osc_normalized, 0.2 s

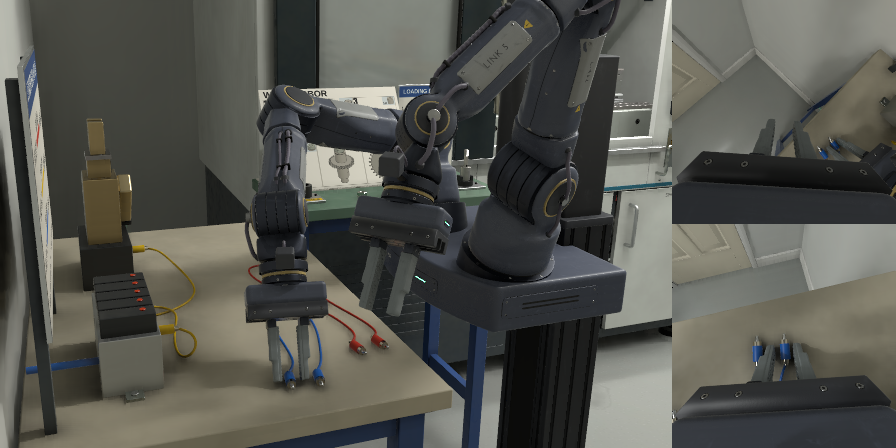R 492 291 865, 8 49 -87, 99 -15 1, 26. L 420 427 1013, 38 32 -87, 65 -76 0, 25. Base. Camera 753 1159 1344, -34 -90 -28, -94 35 1

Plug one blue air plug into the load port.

[0.000, 0.000, 0.000, 0.000, 0.000, 0.000, 0.99, 0.000, 0.000, 0.000, 0.000, 0.000, 0.000, 0.54, 0.000, 0.000, 0.000]
